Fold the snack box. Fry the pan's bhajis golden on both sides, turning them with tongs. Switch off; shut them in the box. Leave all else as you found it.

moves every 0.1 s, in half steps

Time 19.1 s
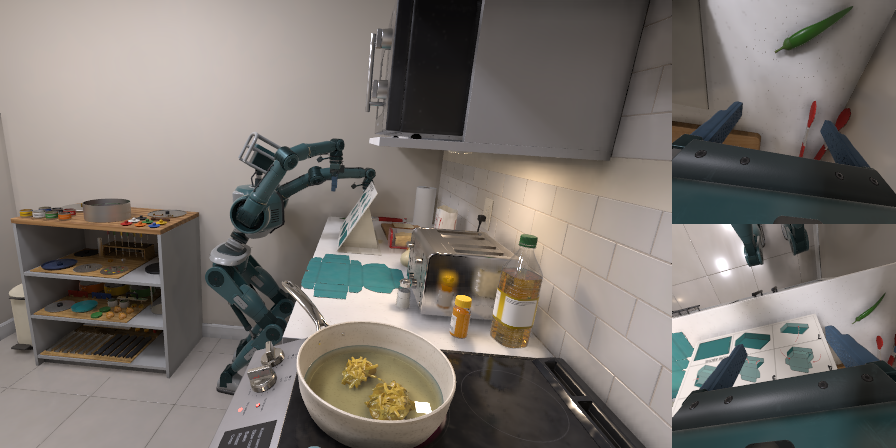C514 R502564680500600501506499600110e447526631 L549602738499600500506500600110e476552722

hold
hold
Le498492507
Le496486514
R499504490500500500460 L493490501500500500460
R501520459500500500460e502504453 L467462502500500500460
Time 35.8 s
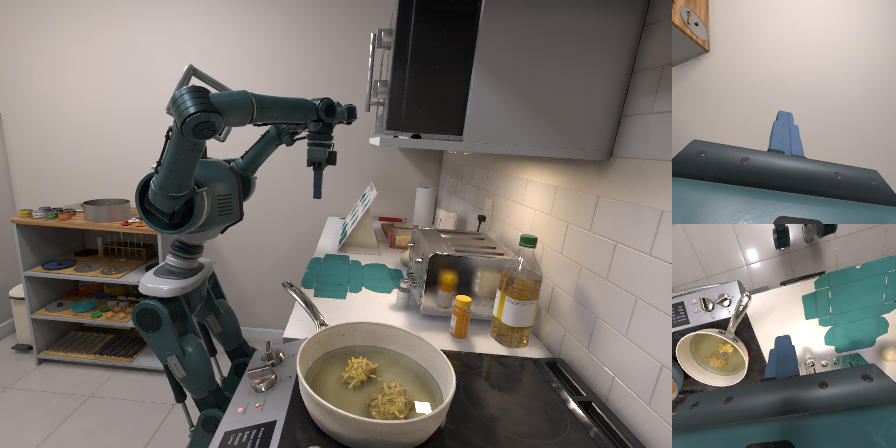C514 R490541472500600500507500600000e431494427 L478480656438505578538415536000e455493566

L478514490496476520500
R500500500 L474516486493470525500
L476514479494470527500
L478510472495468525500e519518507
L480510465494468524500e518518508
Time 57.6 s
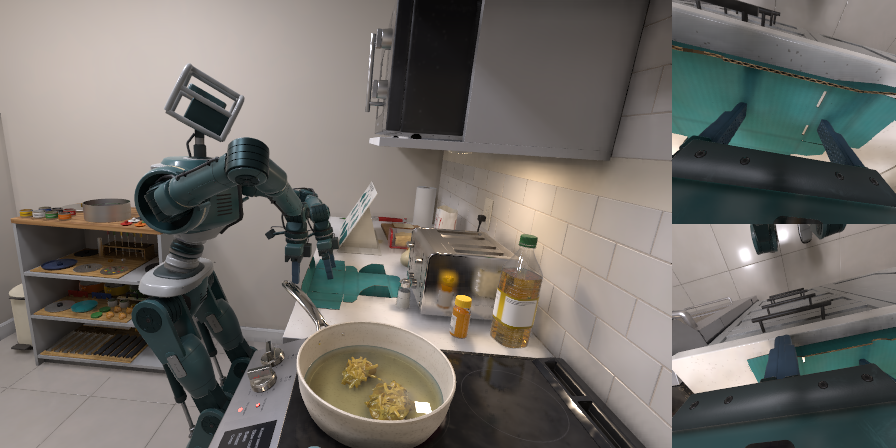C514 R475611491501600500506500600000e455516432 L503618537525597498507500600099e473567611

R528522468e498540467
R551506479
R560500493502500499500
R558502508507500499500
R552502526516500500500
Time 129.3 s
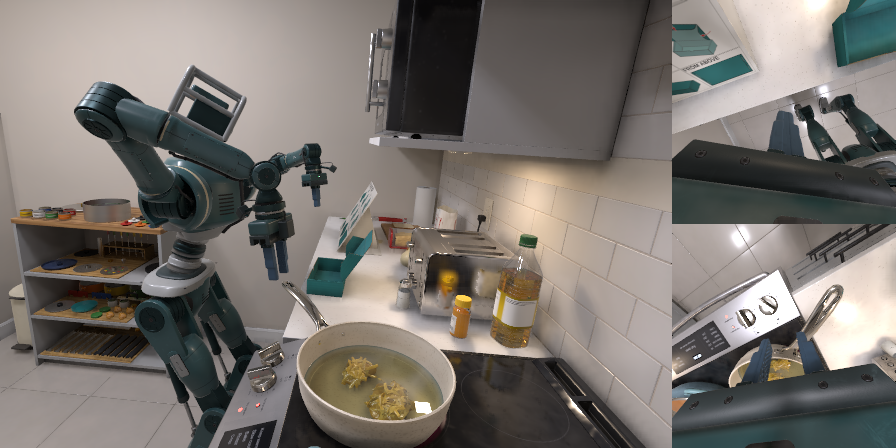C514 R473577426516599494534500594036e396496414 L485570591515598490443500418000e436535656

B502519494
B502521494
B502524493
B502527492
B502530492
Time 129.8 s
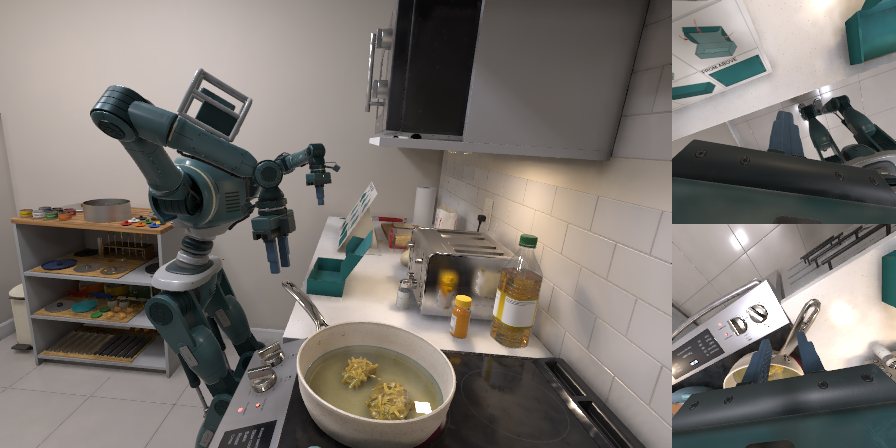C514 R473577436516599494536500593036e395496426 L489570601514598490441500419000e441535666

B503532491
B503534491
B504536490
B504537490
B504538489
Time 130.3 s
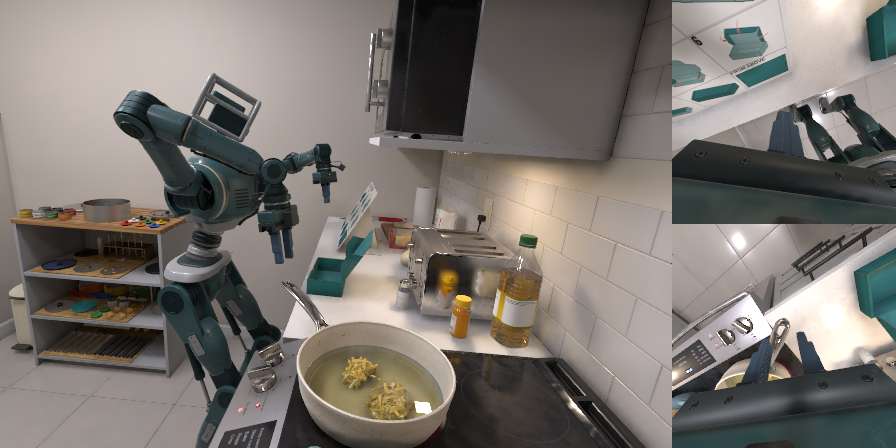C514 R473577452516599493539500592036e395496443 L495570616514598489438500421000e449535682

B503539488
B503540488
B504541489
B504541489
B504540489
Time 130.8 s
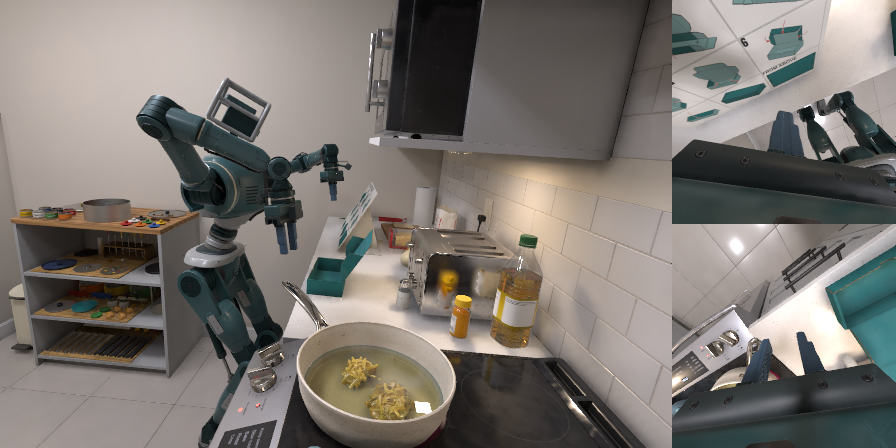C514 R473577469515599493543500590036e395496464 L502570632513598489435500424000e459535701

B503539489
L499500498 B503539489
B504538489
B504536489
B503534490
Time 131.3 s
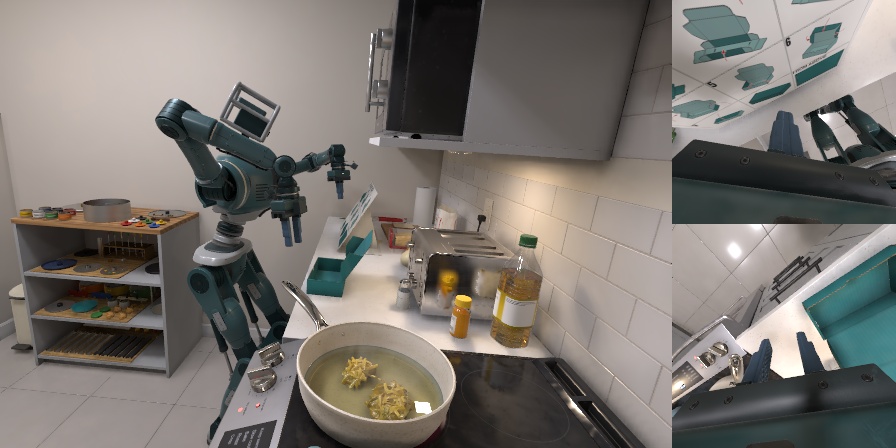C514 R474577485515599492547500588036e396496484 L510570647513598488432500427000e469535717

B503533491
B503531492
B502528492
B502525493
B502522494
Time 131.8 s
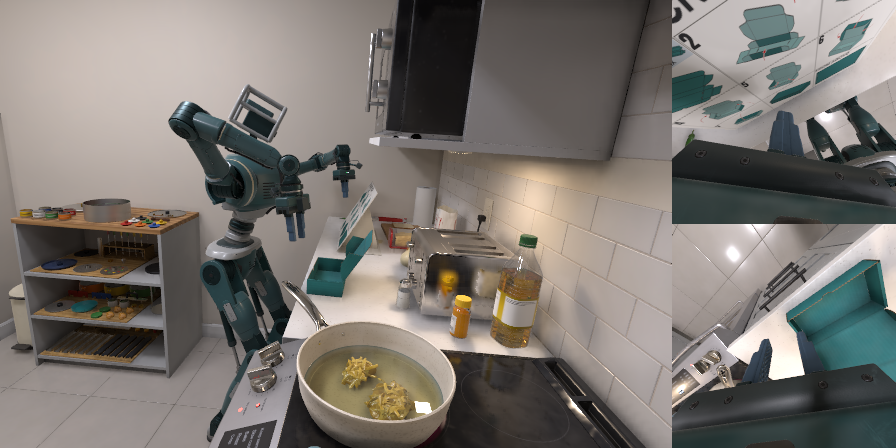C514 R475577498515599492549500587036e397496499 L516570659513598488430500429000e478535730

B502519494
B501516495
B501513496
B501509498
B501506498
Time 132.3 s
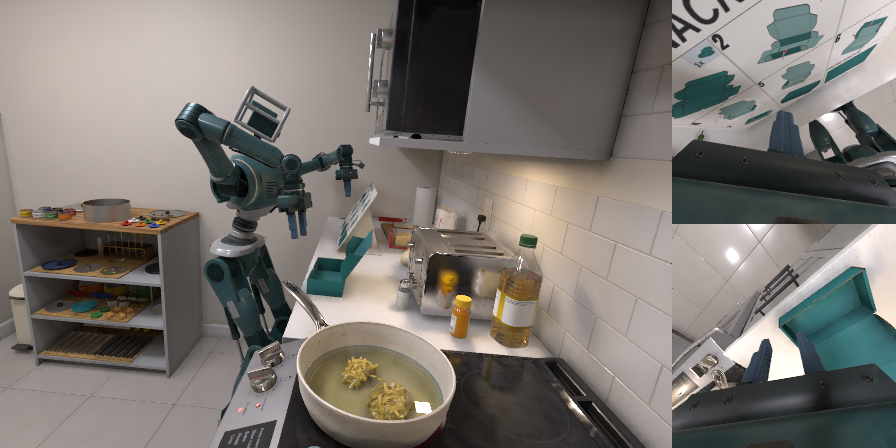C514 R476577504515599491550500586036e398496507 L519570664512598488429500430000e482535737

hold
hold
hold
L503498546502488506540
L508496591505476509540
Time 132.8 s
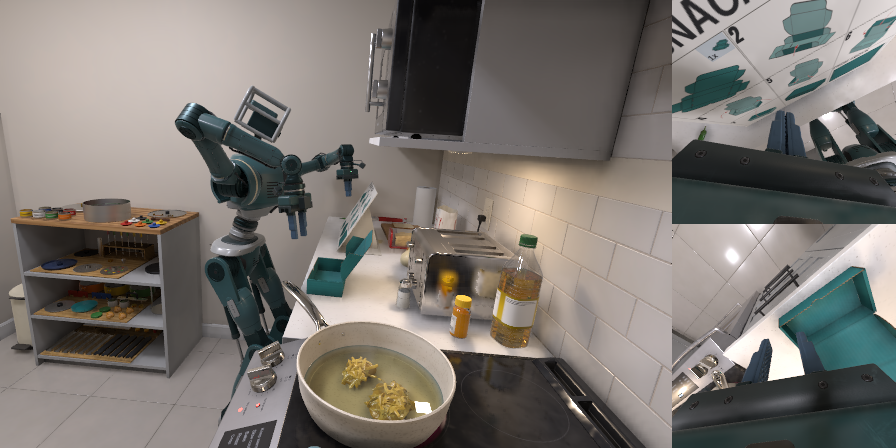C514 R476577503515599491551500586036e398496507 L519569670511599489433499426005e481536738

L508494613506468510540
L508496613506468510540
L508496610508470512540
L508496613508470512540
L510496611508468512533
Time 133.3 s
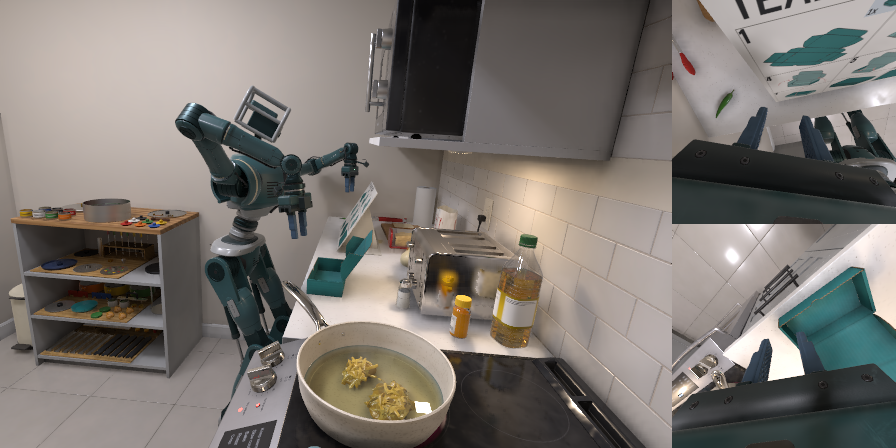C514 R476577504515599491551500586036e398496507 L522568699503600497456498410050e469543746

L514500610506468510500
L528508605505470503500
L546520598503472497500
L564532582499476487500
L576540569498478480500
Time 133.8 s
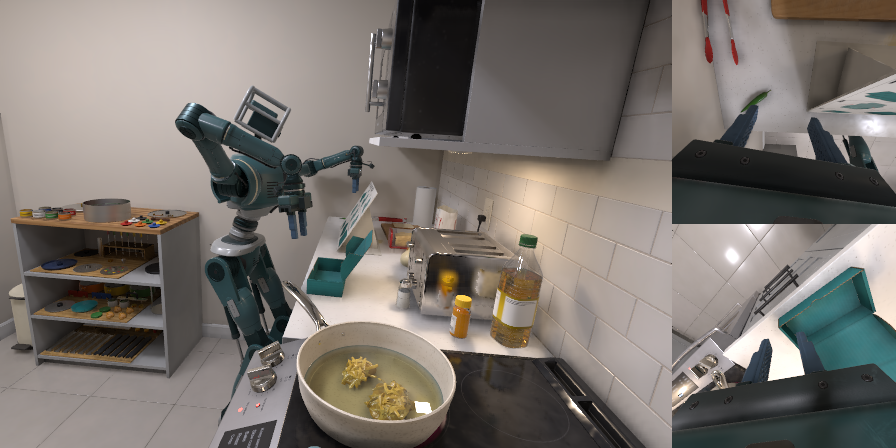C514 R476577504515599491551500586036e398496507 L533573724505600498480500402070e464545748

L584546559497480476500
L586548552497482476500
L589552547499486474500
L591556540499490474500
L591560532497494476500
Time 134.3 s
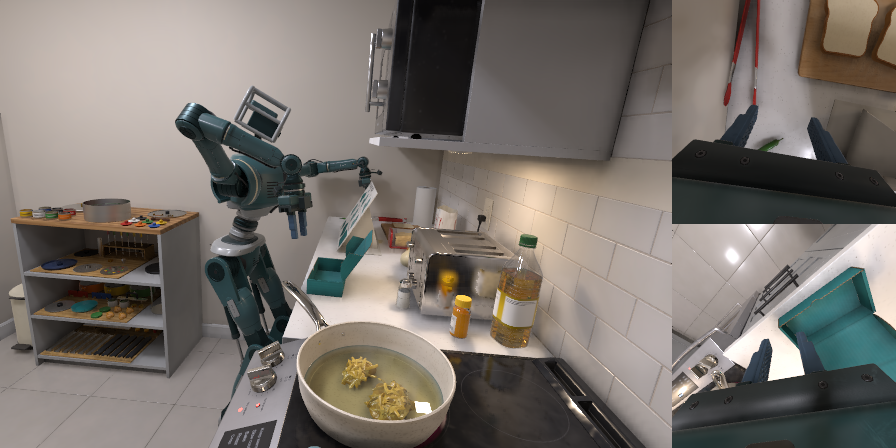C514 R476577504515599491551500586036e398496507 L555586736526597498493499400070e466546747

L591562524500498476500
Re500500500 L591564522500500476500e538494483
L588560519499500477500
L571544515500500482500
L548534509499500487500
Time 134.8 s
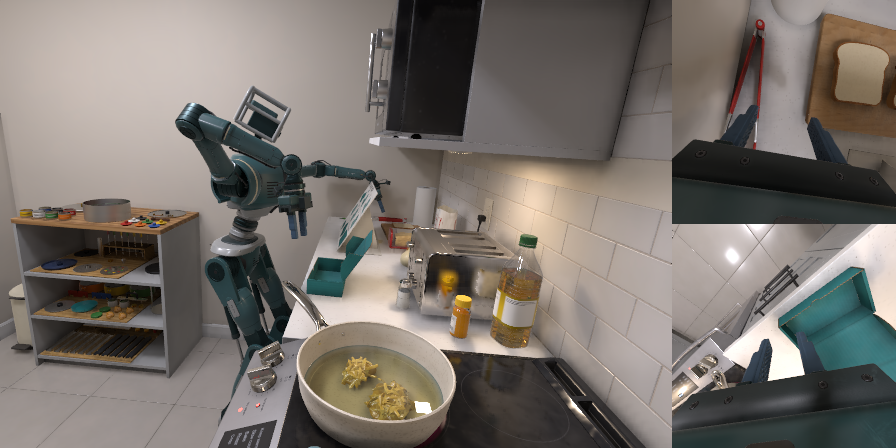C514 R476577504515599491551500586036e398496507 L575601742541591497493500400070e476545742

L524516503501500492500
L510504499
hold
L502500499
hold
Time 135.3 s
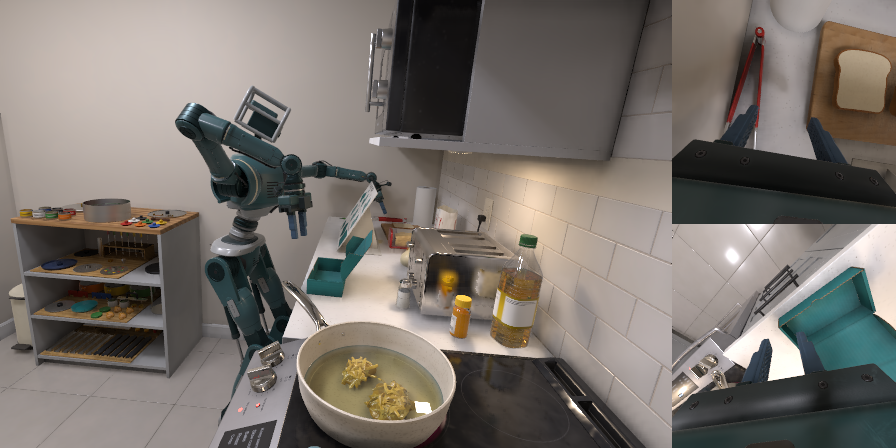C514 R476577504515599491551500586036e398496507 L577602742544590497493500400070e478546741

hold
L502522514503488500500
L505546527504476499500
L507560526504478499500
L506558516504488499500
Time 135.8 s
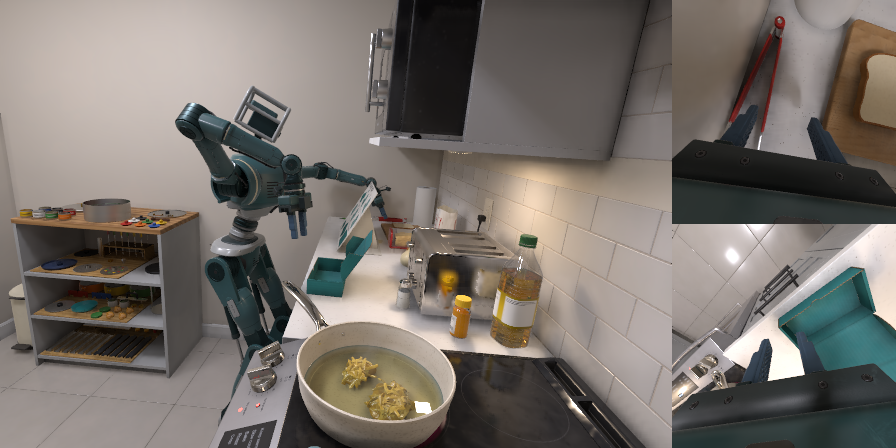C514 R476577504515599491551500586036e398496507 L578612746544590505506503400070e480547740

L505546509
L504532505500498500494
L502516496
L501504492498500501494
L499500490498500501494
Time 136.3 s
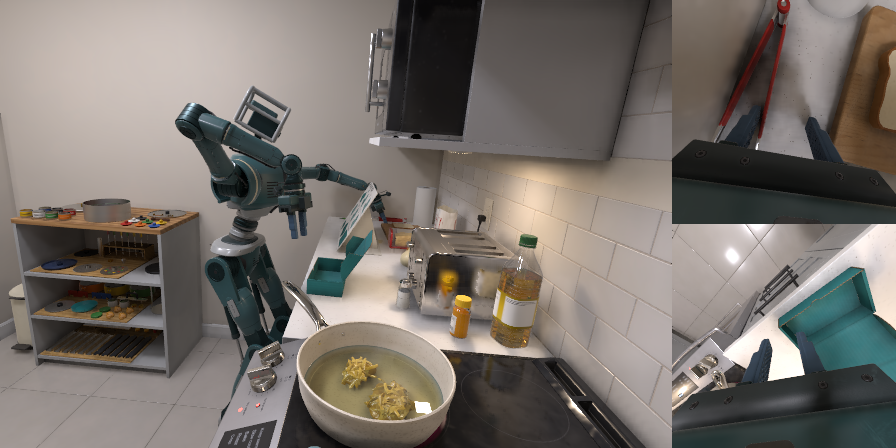C514 R476577504515599491551500586036e398496507 L579617746544590506507503400059e482549739

L501500489
L501500489499498498494
L501500489
L499500490497500500494
L501500489
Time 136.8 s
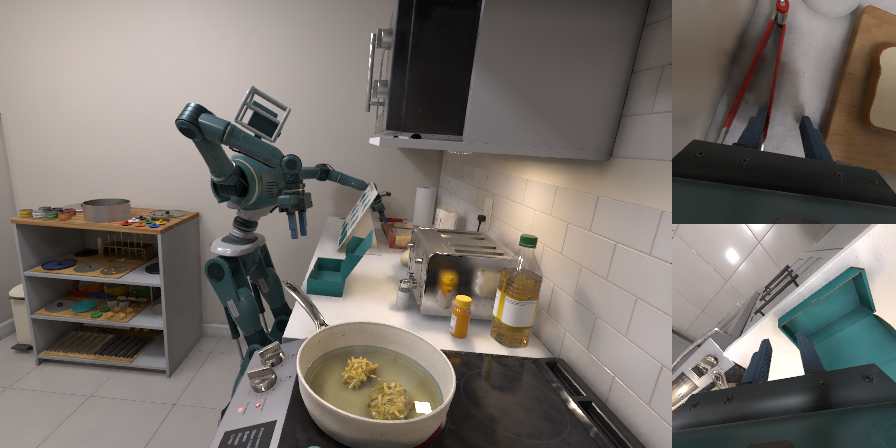C514 R476577504515599491551500586036e398496507 L579617743544590504508501400046e482549739

L501502489497500500494
L501502489497498500500
L499500493498498501494
hold
L500500500500500500494
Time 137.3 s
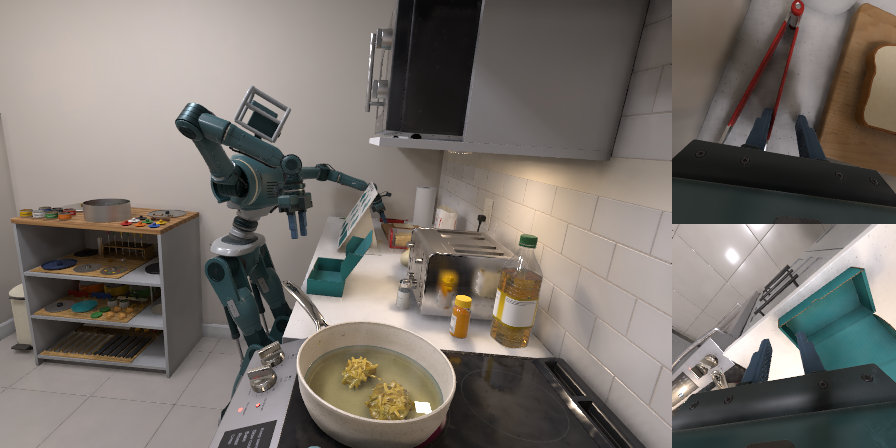C514 R476577504515599491551500586036e398496507 L579617741543590504509500400030e482549739

hold
L500500500
hold
hold
hold
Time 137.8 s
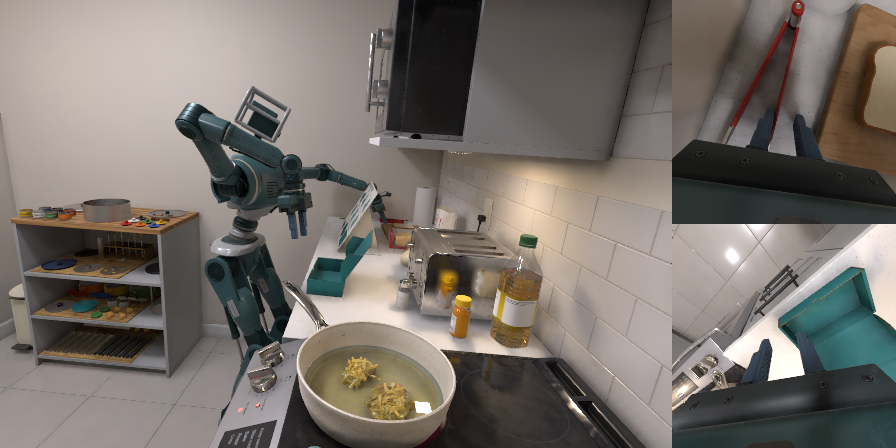C514 R476577504515599491551500586036e398496507 L579617741544590504509500400028e482549739

L500500500500500500494
hold
L500500500500500500494
L500496500
L500474500
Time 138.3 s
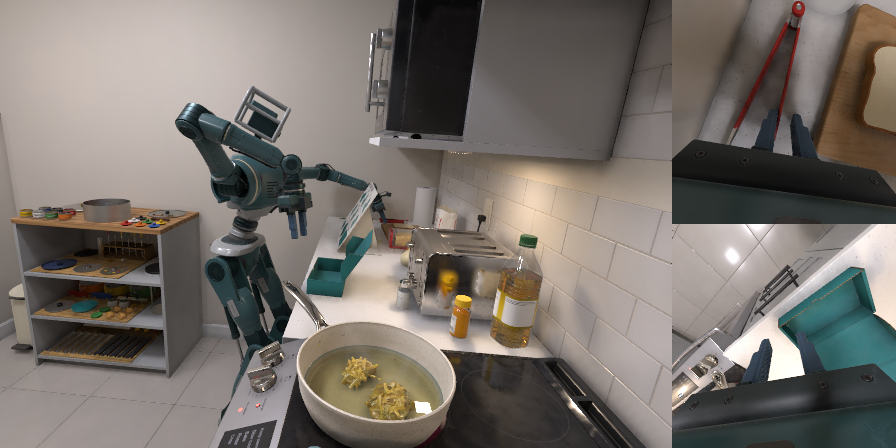C514 R476577504515599491551500586036e398496507 L579617741543590504509500400020e482549739

L501454502500502500538
L509460508500508500500
L519478515500514500500
L524488519500516500500
L523490520500514500500
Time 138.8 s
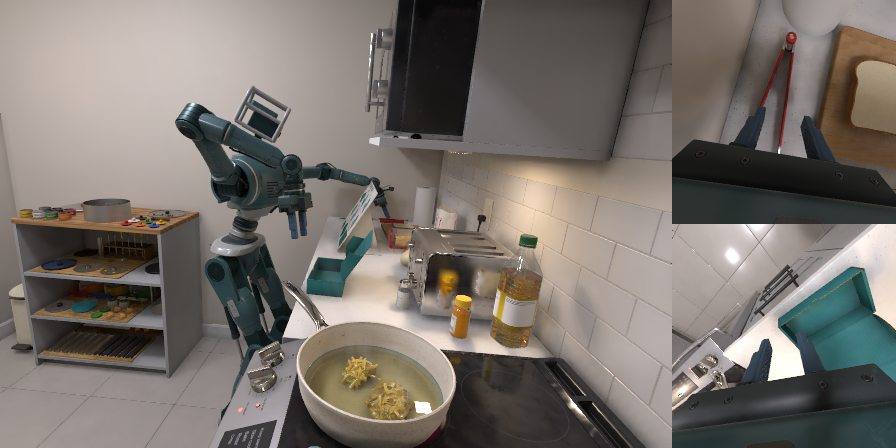C514 R476577504515599491551500586036e398496507 L583609745544590499499500400055e484548738

L513494512500510500500
hold
hold
hold
hold
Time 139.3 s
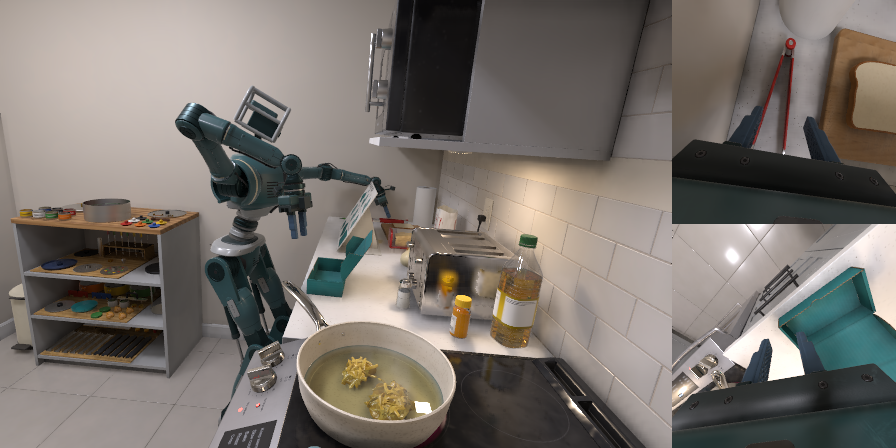C514 R476577504515599491551500586036e398496507 L584609746544590498496500400058e486548736

hold
L501500502
hold
L501500502
hold
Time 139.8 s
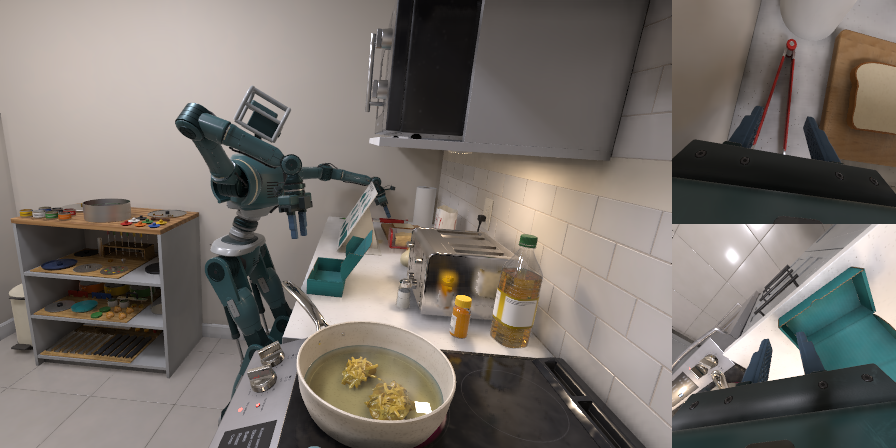C514 R476577504515599491551500586036e398496507 L584609746544590498496500400058e486548736

hold
L507512505507500499506
L514526509514500498500
L512536508513502499500
L508536503
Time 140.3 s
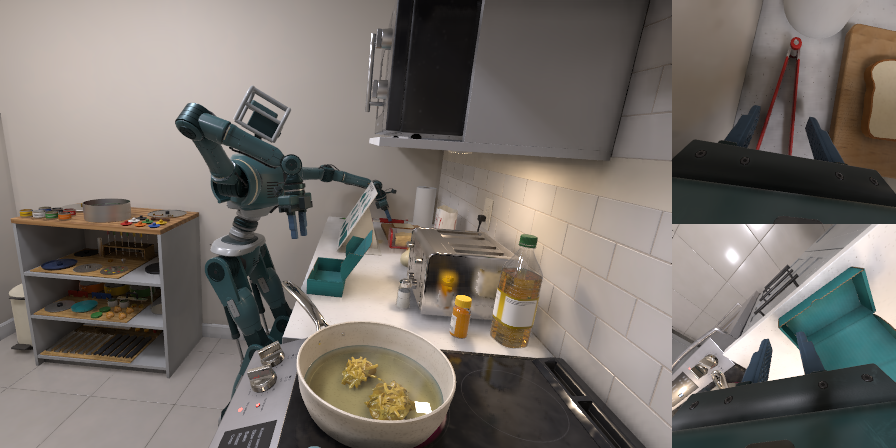C514 R476577504515599491551500586036e398496507 L586614747544590504496507400064e489549734

L504528502
L503518500499500498494
L502512499496498501500
L500508497493500501494
L500502497494500500494
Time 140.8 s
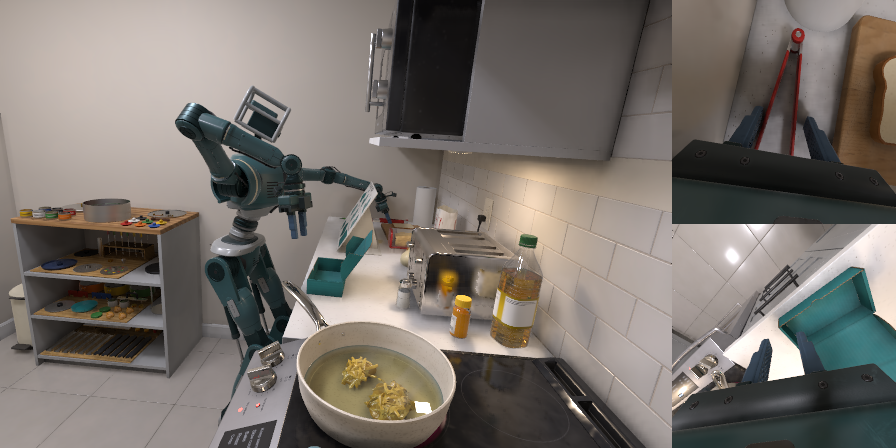C514 R476577504515599491551500586036e398496507 L587618747544590501496504400054e491552732

hold
L500500500500500500494
L500500500
L500500500500500500494
L500500500
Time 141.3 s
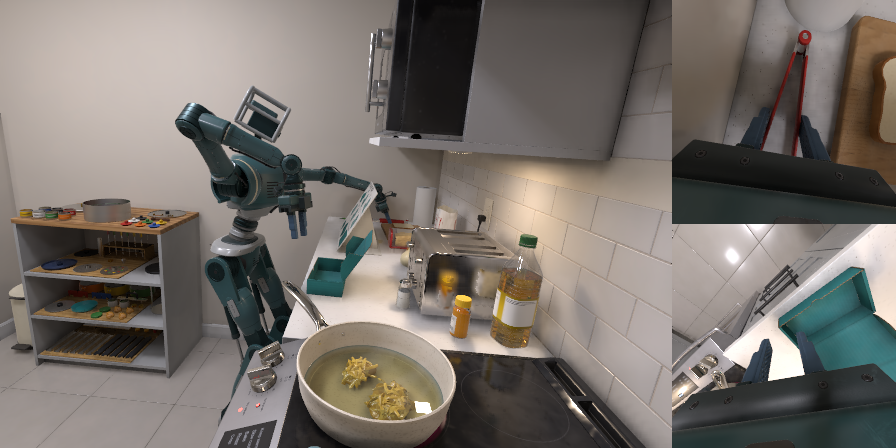C514 R476577504515599491551500586036e398496507 L587618747544590501496503400041e490552732

L500500500500500500494
hold
L500500500500500500494
hold
L500500500500500500494
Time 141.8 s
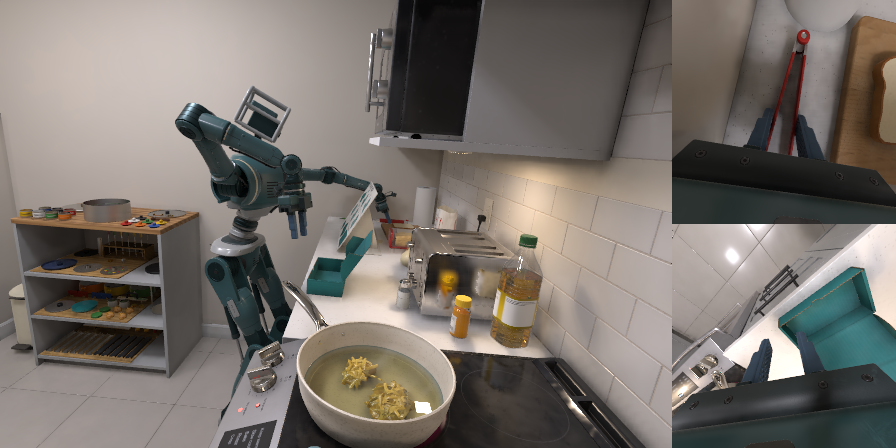C514 R476577504515599491551500586036e398496507 L587618747544590501496503400028e490552732

hold
L500500500500500500497
hold
hold
L500498500
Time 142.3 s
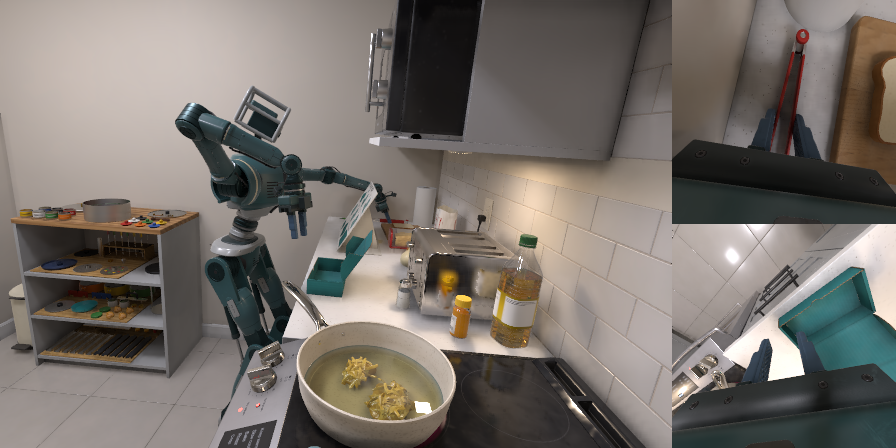C514 R476577504515599491551500586036e398496507 L587618747544590501496503400025e490552732

L497478500501500504500
L493458498501500510500
L490444498501500513500
L486444496501498513500
L482446497501498513500
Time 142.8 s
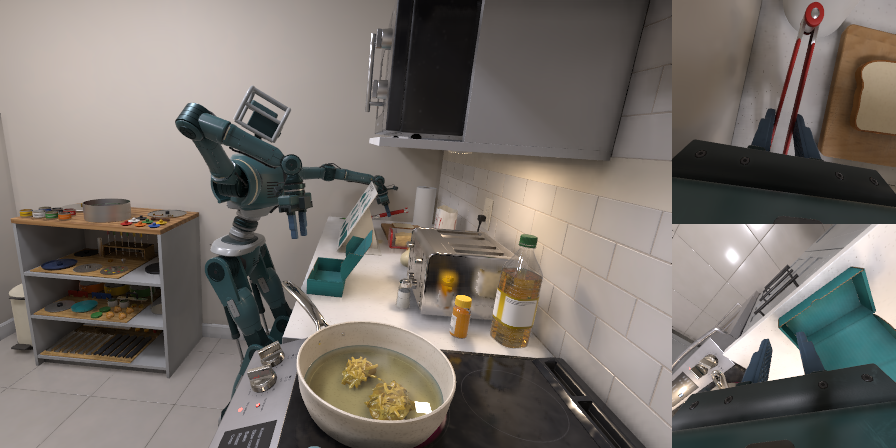C514 R476577504515599491551500586036e398496507 L584607746536593502496503400025e491548732

L477448499501500513500
L472452498501500513500e494474505
L469454498501500513500e492472507
L463456498499500514500
L460458497499500514500
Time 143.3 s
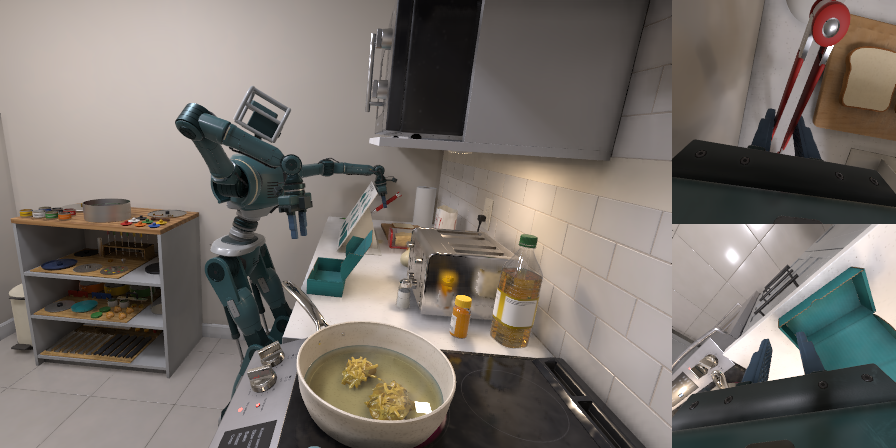C514 R476577504515599491551500586036e398496507 L576594746525597502496503400025e489541734

L456462499501500513500
L455466497501500513500
L447464494498500515500
L438460487496502520500
L430464481496502522500
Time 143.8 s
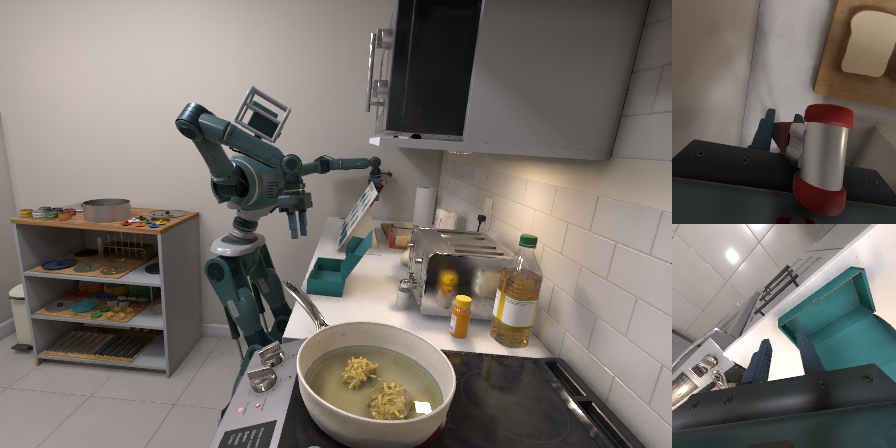C514 R476577504515599491551500586036e398496507 L562584744511599501495501400025e482539738

L426474480499502523500
L425484478499502523500
L423490479500502524500
L422494478500502524500
L426494480501502523500
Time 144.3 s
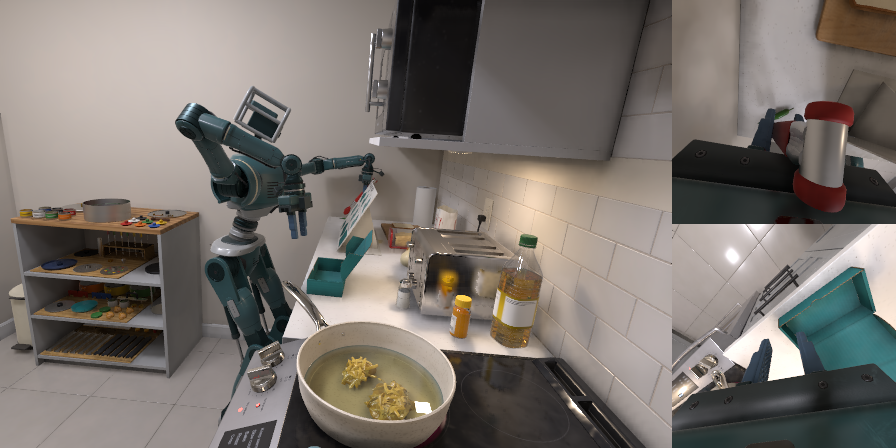C514 R476577504515599491551500586036e398496507 L542581739491600501493500400025e474541743

L454496487
L482498495500500506500
hold
hold
L494496500499500496494
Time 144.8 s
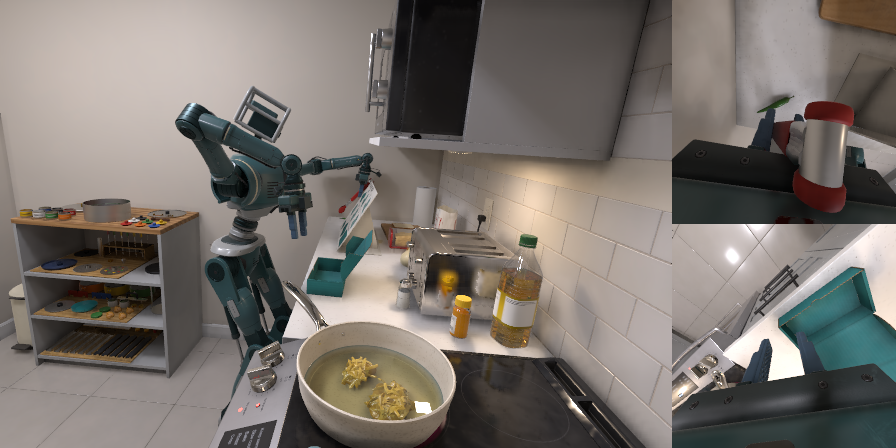C514 R476577504515599491551500586036e398496507 L538580738487599501493500400024e472542744

L489494499499500490500
L486492502498500486494
L485488495500500484500
L478472463497502479494
L471452430496504471500
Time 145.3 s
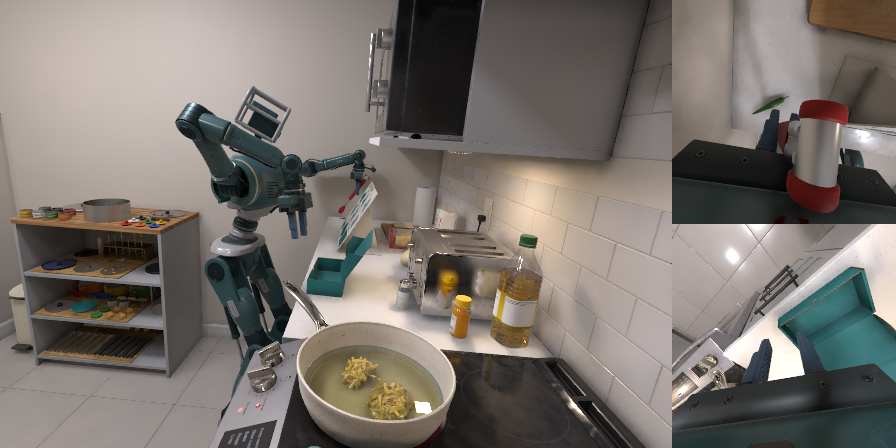C514 R476577504515599491551500586036e398496507 L533576733503600499492500400014e464546748

L465442411498504467495
L462444405496504469500
L468452400496504477495
L476458396497504484500
L480462392498506489500
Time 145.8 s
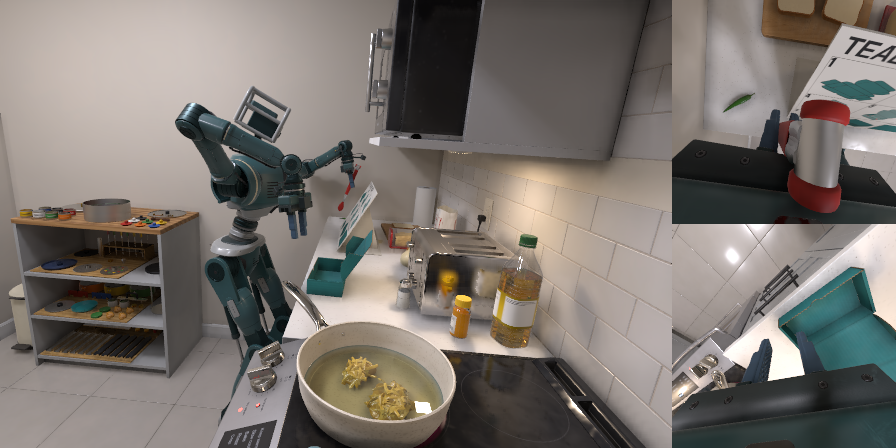C514 R476577504515599491551500586036e398496507 L525563707526597497489500401013e459548749

L480464390496506490500
L480466390498506491500
L479468388498506491500e547450478
L479468388498506491500
L480468390498504491500
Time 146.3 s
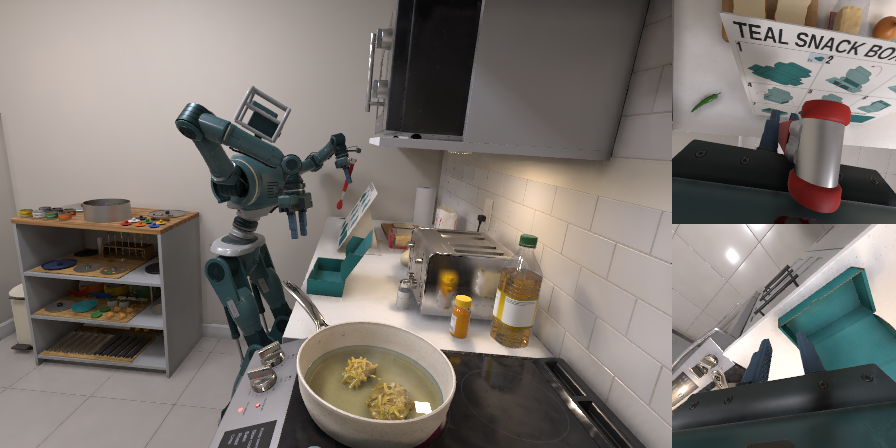C514 R476577504515599491551500586036e398496507 L520554679534594494484500401013e471537744

L483474387498504494500
L485476386499504496500
L485478386500504497500
L486478384499504496500e556426422
L485478386497504497500e548430415
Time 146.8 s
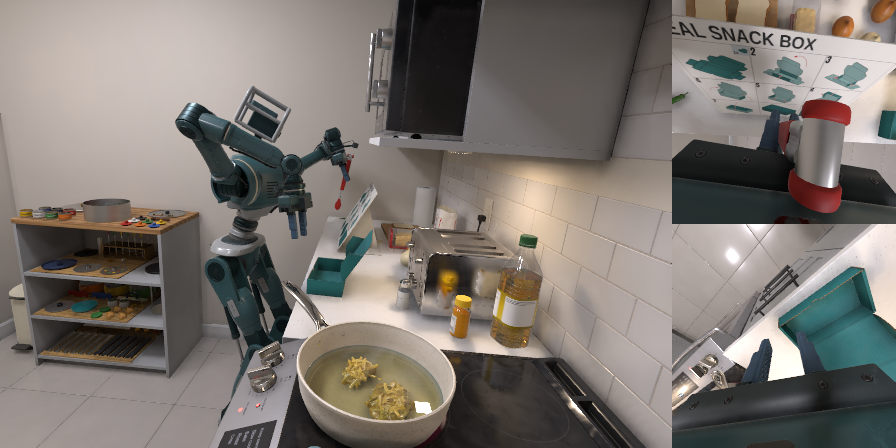C514 R476577504515599491551500586036e398496507 L516549649538592493481500402013e487519728

L485478386497504497500e543436409
L485480386497504497500e539442402
L486480387499504496500e531446399
L486480387e523452395
L487480394499504496500
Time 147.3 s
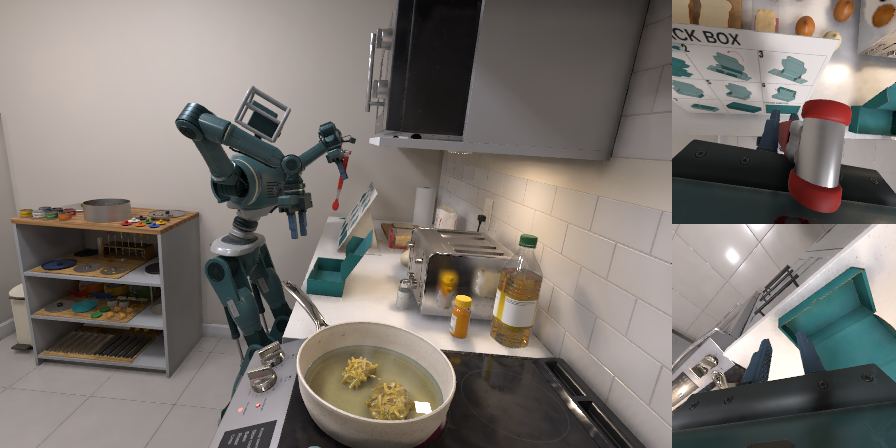C514 R476577504515599491551500586036e398496507 L512544619540591491478500402013e496503702

L492488433
L497494476
hold
hold
hold
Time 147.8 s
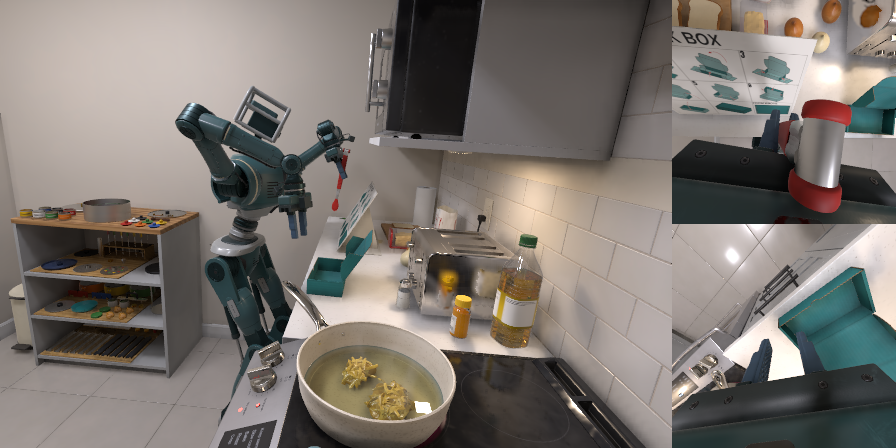C514 R476577504515599491551500586036e398496507 L512542614541591490477500403013e497501693

hold
B500498500
B501496500
B501494499
B501492499
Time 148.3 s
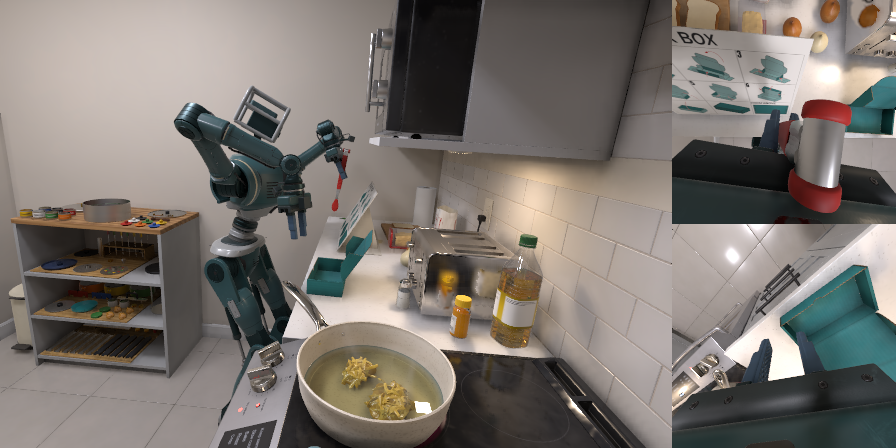C514 R476577502515599491551500586036e398496506 L512542612541591490477500403013e497501692

B501491499
B502489500
B502488499
B502486499
B502485499
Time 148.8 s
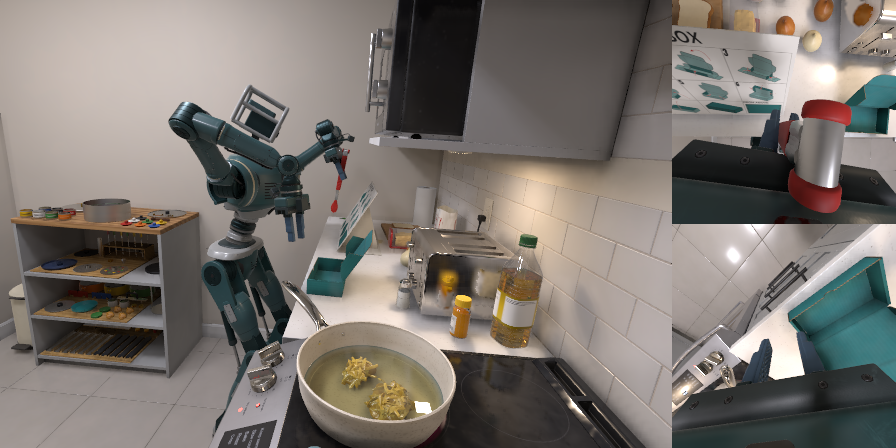C514 R475577495515599491551500586036e396496500 L511542605541591490476500403013e497501686

B503483499
B503481499
B503480499
B503478499
B504477498
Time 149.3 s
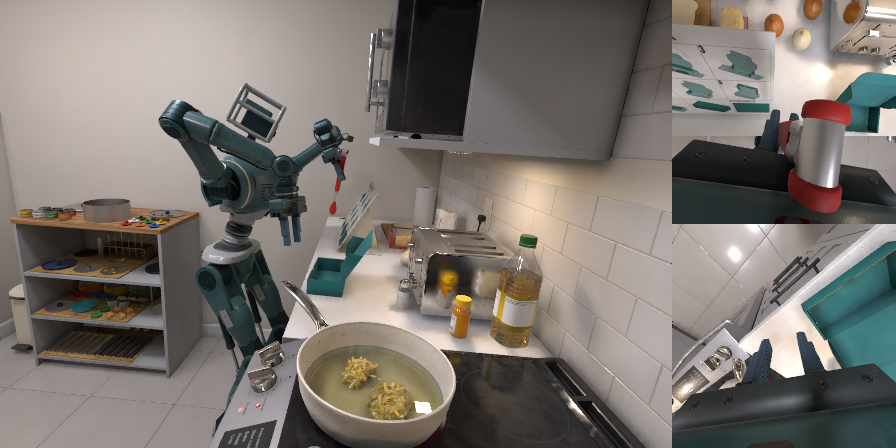C514 R473577484515599491551500586036e395496490 L509542594541591490476500403013e496501675

B504475498
B504474498
B504473499
B505472498
B505471498
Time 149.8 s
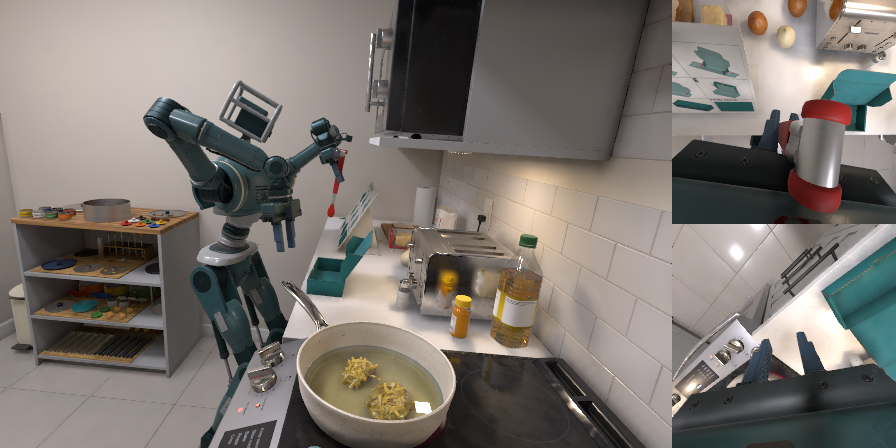C514 R470577470515599491552500585036e392496476 L508542579541591489475500403013e495501661

B505469498
B504468498
B505466498
B505466498
B506465498
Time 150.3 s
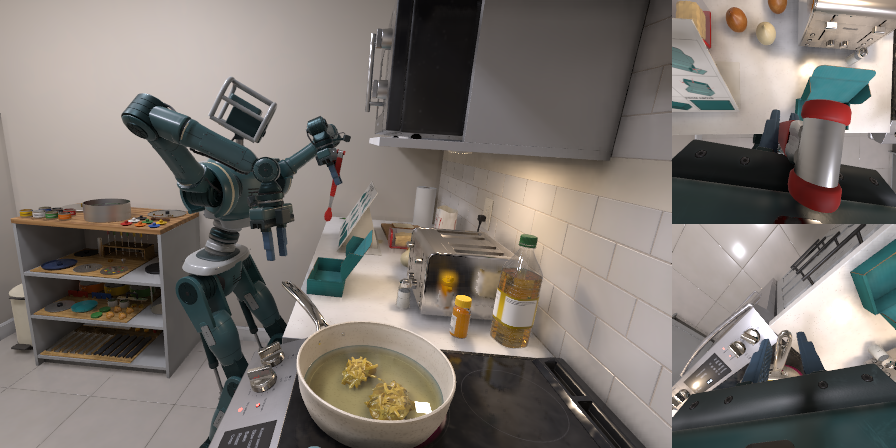C514 R467577452515599491553500585036e389496459 L505542561541591489475500403013e493501643

B505464497
B506463497
B506462498
B506461498
L500500500 B506460497
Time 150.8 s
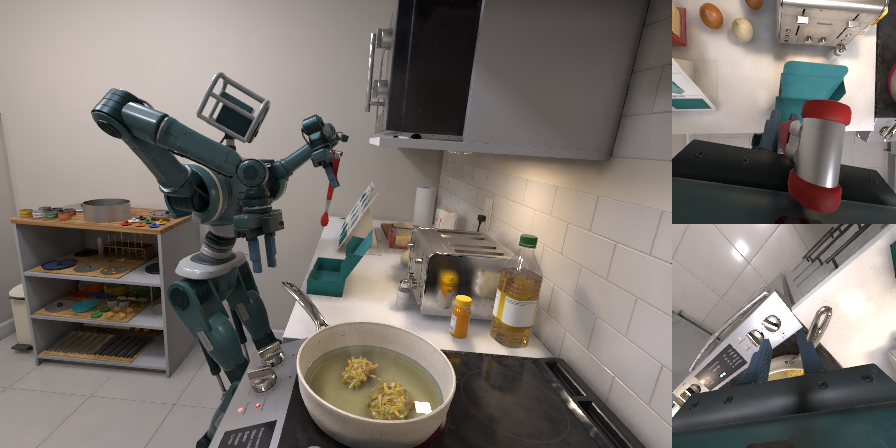C514 R463577431514599491553500585036e385496440 L502542540541591489474500404013e491501623

B506460497
B506460497
B506459498
B506459498
B506458497
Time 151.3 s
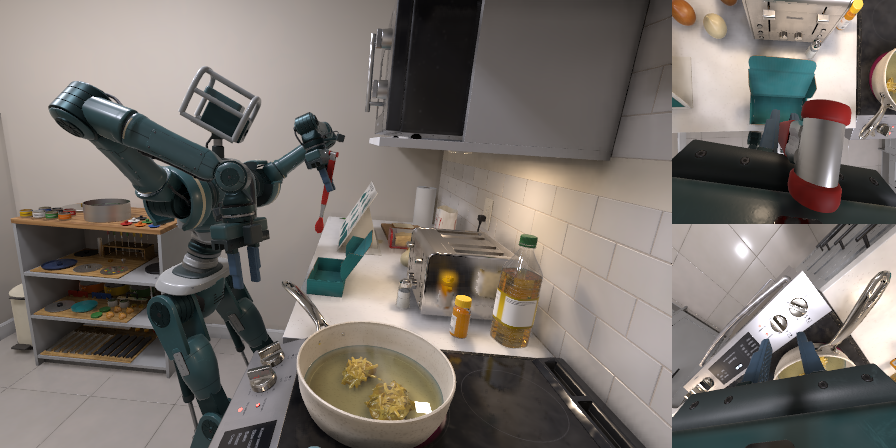C514 R459577409514599491554500584036e381496418 L499542518541591488473500404013e488501601

B507458497
B507457497
B507458497
B506458497
B506458498
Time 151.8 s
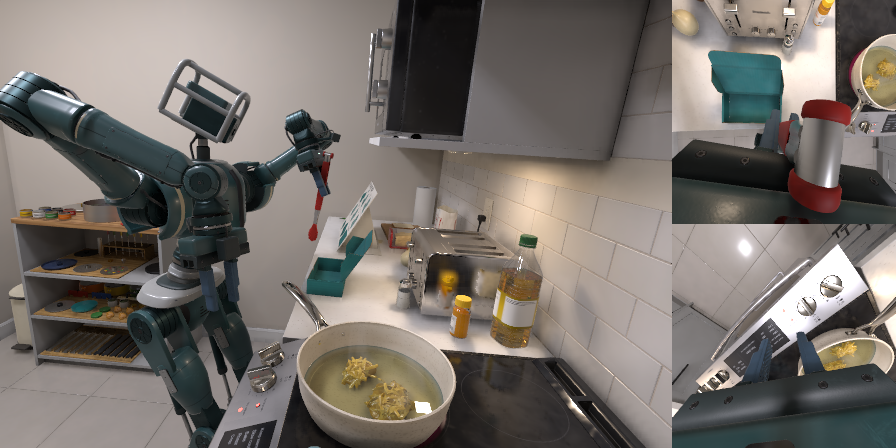C514 R454577386514599491555500583036e376496396 L495542495541591488472500404013e485501577

B506457498
B507457497
B507457497
B507458497
B506458497
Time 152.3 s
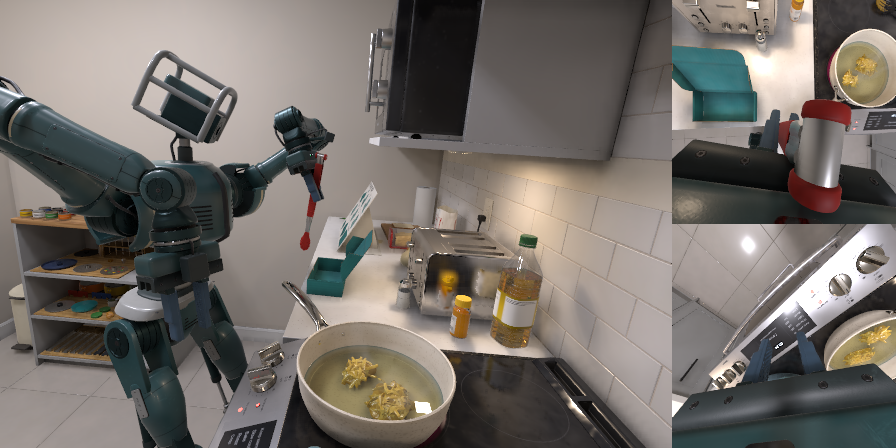C514 R449577363514599490556500583036e371496374 L491542471540591488471500404013e482501554

B506459497
B506459498
B506460498
B506460497
B506461497
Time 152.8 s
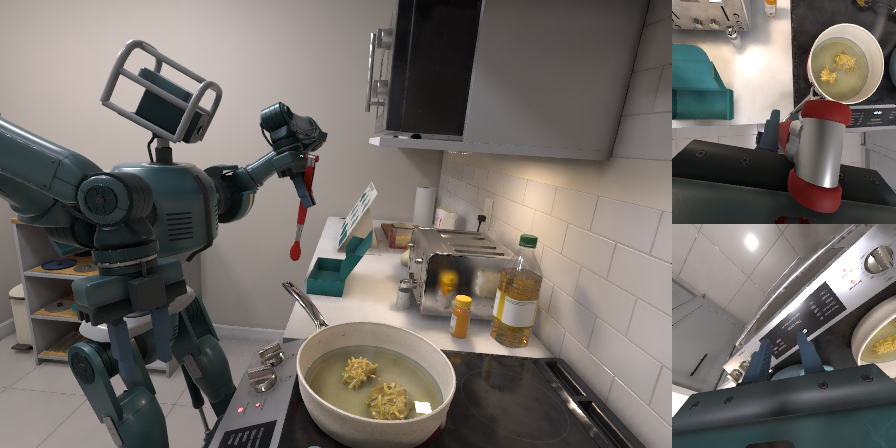C514 R444577342514599490557500582036e366496353 L487542449540591487470500405013e479501532

B506462497
B506462498
B506463498
B506463498
B505464497
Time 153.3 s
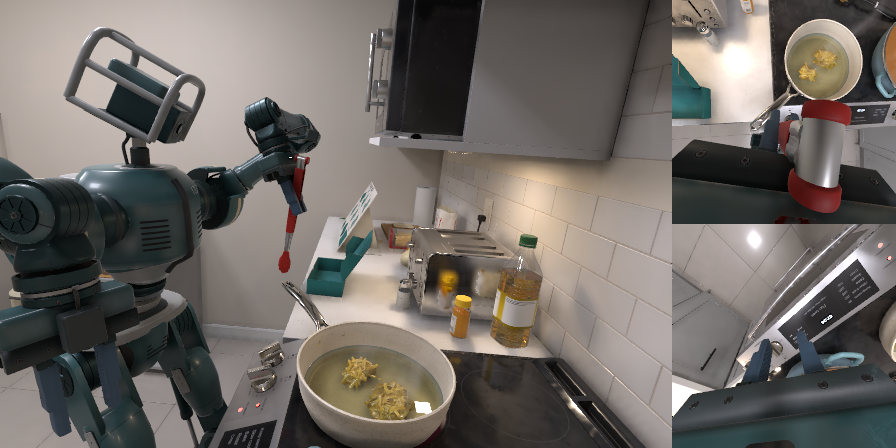C514 R439577322514599490557500582036e362496333 L483542428540591487469500405013e476501511

B505466498
B505467498
B505468498
B505469498
B505470498
